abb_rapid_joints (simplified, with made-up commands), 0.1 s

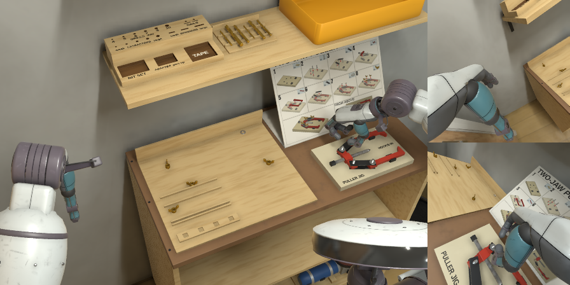R joints 135 77 -91 116 89 -60 10, 693 -348 77, 0 0 -100, 87 50 0, 9, tips 25 37 133, 26 79 135, 8 54 93. L joints 144 80 -70 106 87 -93 26, 644 495 317, 0 0 -100, -100 0 0, 119, tips 22 14 152, 30 -130 154, 6 -130 154. Torso joints 281. Base. Camera -136 444 1195, 64 -26 -72, -40 -92 -2
T_ROB_R: MoveAbsJ [135.3,77.1,-91.3,115.5,89.1,-59.8,10.2], v10, fine, tool0;
T_ROB_R: g_MoveTo 9.3;
T_ROB_R: Set_thumb [24.5,37.0,133.3];
T_ROB_R: Set_index [26.0,79.5,135.4];
T_ROB_R: Set_middle [8.1,53.8,92.9];
T_ROB_L: MoveAbsJ [144.4,79.6,-69.9,106.0,87.3,-92.6,25.9], v10, fine, tool0;
T_ROB_L: g_MoveTo 119.0;
T_ROB_L: Set_thumb [21.5,13.6,151.9];
T_ROB_L: Set_index [29.9,-129.6,153.6];
T_ROB_L: Set_middle [5.8,-130.2,154.5];
Set_torso [281.0];
Set_base [0.0,0.0,0.0];

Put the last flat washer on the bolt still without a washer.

T_ROB_R: MoveAbsJ [135.1,75.9,-91.0,116.0,88.2,-60.0,12.0], v50, fine, tool0;
T_ROB_R: g_MoveTo 12.8;
T_ROB_R: Set_thumb [24.5,33.0,133.3];
T_ROB_R: Set_index [26.0,83.5,135.4];
T_ROB_R: Set_middle [8.0,53.9,93.0];
T_ROB_L: MoveAbsJ [144.3,79.6,-69.9,105.9,87.3,-92.5,25.8], v10, fine, tool0;
Set_base [0.0,0.1,0.0];
